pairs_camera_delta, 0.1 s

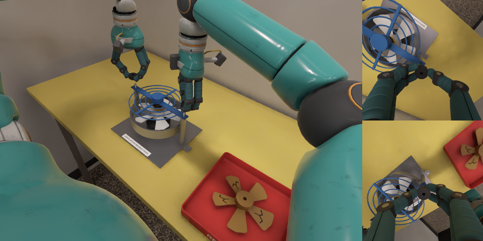R 14 -48 521, -6 73 68, 28 66 -69, 17, tips 0 -17 145, 12 16 146, -12 18 146. L -151 -143 608, -6 72 69, -98 -16 8, 16, tips 0 17 145, 12 -16 146, -12 -17 146. Base. Camera 488, 7 -73 -68

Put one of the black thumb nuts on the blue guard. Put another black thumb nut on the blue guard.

R: position x=-5 y=+5 z=+6 rotation rx=+0.0 ry=-0.7 rz=+0.0 grip=-15 thumb thumb_x=+0 thumb_y=+13 thumb_z=-5 index index_x=+0 index_y=-9 index_z=-3 middle middle_x=+0 middle_y=-12 middle_z=-4 | L: position x=+3 y=+8 z=+4 rotation rx=-0.1 ry=+0.4 rz=-0.2 grip=-15 thumb thumb_x=+0 thumb_y=-18 thumb_z=-8 index index_x=+0 index_y=+14 index_z=-5 middle middle_x=+0 middle_y=+15 middle_z=-6
